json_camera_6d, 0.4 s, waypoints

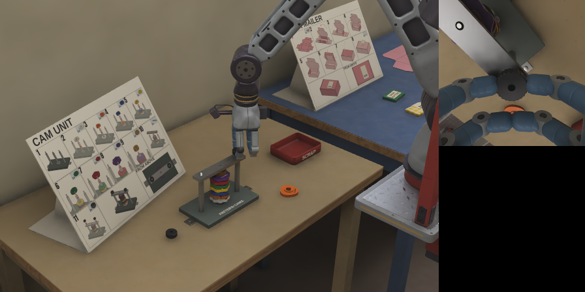R 65 22 1672, -1 87 49, -9 -49 87, 21, tips 18 -18 130, 18 19 131, -18 6 126, -18 -7 125. Base. Camera 1746, 1 -87 -49
{"arm": {"position": [0.065, 0.022, 1.672], "rotation": [-0.996, 0.039, -0.085, -0.093, -0.488, 0.868], "gripper": 0.021, "thumb": [0.018, -0.018, 0.130], "index": [0.018, 0.019, 0.131], "middle": [-0.018, 0.006, 0.126], "ring": [-0.018, -0.007, 0.125]}, "base": [0.000, 0.000, 0.000]}

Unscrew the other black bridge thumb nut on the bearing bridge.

{"arm": {"position": [0.055, 0.015, 1.684], "rotation": [-0.461, 0.431, -0.776, -0.887, -0.231, 0.399], "gripper": 0.007, "thumb": [0.019, -0.008, 0.125], "index": [0.018, 0.002, 0.122], "middle": [-0.018, 0.002, 0.123], "ring": [-0.018, -0.003, 0.123]}, "base": [0.000, 0.000, 0.000]}
